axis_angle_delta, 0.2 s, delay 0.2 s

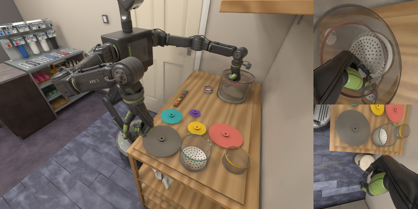R 500 -452 254, -13 -59 -79, 39 70 -59, 4, tips 16 33 124, 16 60 125, 7 44 74, -10 40 66, -22 39 59. L 593 343 101, -41 -37 -83, -52 -65 55, 0, tips 16 -36 124, 17 -54 125, 7 -45 62, -10 -43 56, -22 -41 51. Base. Camera 774 -630 635, -51 60 -62, 77 63 -3

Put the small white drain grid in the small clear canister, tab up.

right position: 0.0 0.0 0.0; gripper: 0.3; thumb: 0.0 0.0 0.0; index: 0.0 0.0 0.0; middle: 0.0 0.0 0.0; ring: 0.0 0.0 0.0; little: 0.1 0.0 -0.1
left position: 0.3 0.4 2.2; gripper: 0.3; thumb: -0.1 0.3 0.0; index: -0.2 -0.5 0.0; middle: 0.0 0.1 0.4; ring: 0.0 0.1 0.4; little: 0.0 0.1 0.3
base: 0.0 0.0 0.0
